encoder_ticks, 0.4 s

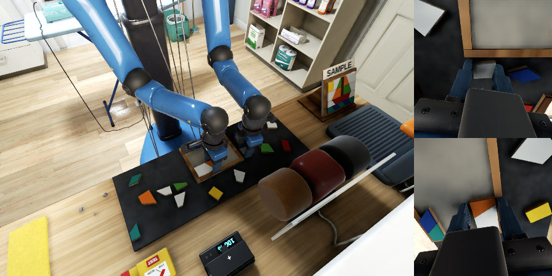R joints -24 22 79 0 -102 -66, 529 -19 825, 0 -1 -100, 100 0 0, 46. L joints -12 18 84 0 -102 -89, 534 123 811, -1 0 -100, -98 18 1, 34. Torso joints 678. Base. Camera 836 -210 1449, -53 29 -80, 48 88 0
1777,2303,2949,2046,890,1295,46,1917,2250,3000,2048,891,1035,34,678,0,0,2048

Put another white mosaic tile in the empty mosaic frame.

1825,2300,2999,2046,842,1357,39,1885,2249,3066,2048,827,953,29,678,0,0,2048
